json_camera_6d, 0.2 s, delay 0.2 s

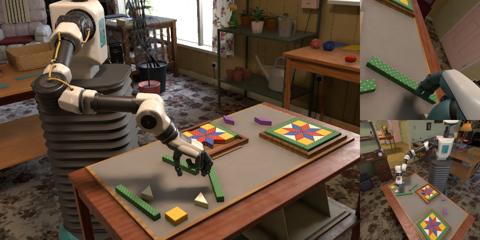R 35 154 1070, 6 91 41, 100 -6 -1, 55, tips 15 12 125, 24 82 125, 7 82 125, -10 41 66, -21 39 59. Base. Camera 656, -5 -91 -41
{"arm": {"position": [0.035, 0.154, 1.070], "rotation": [-0.016, -0.409, 0.912, 0.998, -0.059, -0.009], "gripper": 0.055, "thumb": [0.015, 0.012, 0.125], "index": [0.024, 0.082, 0.125], "middle": [0.007, 0.082, 0.125], "ring": [-0.010, 0.041, 0.066], "little": [-0.021, 0.039, 0.059]}, "base": [0.000, 0.000, 0.000]}

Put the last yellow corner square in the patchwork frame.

{"arm": {"position": [0.012, 0.187, 1.011], "rotation": [0.428, -0.388, 0.816, 0.902, 0.125, -0.414], "gripper": 0.054, "thumb": [0.015, 0.012, 0.125], "index": [0.024, 0.082, 0.125], "middle": [0.006, 0.082, 0.125], "ring": [-0.010, 0.040, 0.065], "little": [-0.021, 0.038, 0.059]}, "base": [0.000, 0.000, 0.000]}
